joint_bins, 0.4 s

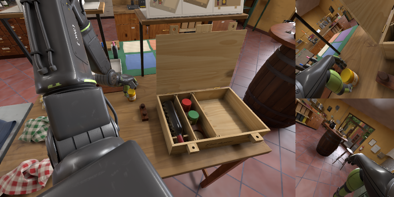R joints -29 63 57 124 76 -62 5, 403 -442 228, 41 4 -91, 90 11 41, 96, tips 15 -12 123, 21 106 124, 4 106 125, -13 107 122, -28 104 102. L joints -14 135 -57 126 148 33 -6, 292 550 68, 13 8 -99, -85 -51 -15, 56, tips 15 -13 125, 24 -84 126, 6 -83 125, -10 -41 65, -21 -39 59. Torso joints 366. Base. Head 55 45. Camera 66 67 537, 41 58 -71, 82 -58 0

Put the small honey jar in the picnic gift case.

128 128 128 128 128 128 128 255 128 128 128 128 128 128 128 128 128 128 128 128 128 128 128 130 125 126 128 124 131 127 159 128 134 128 128 127 128 128 126 128 128 129 130 128 129 130 128 128 128 128 128 128
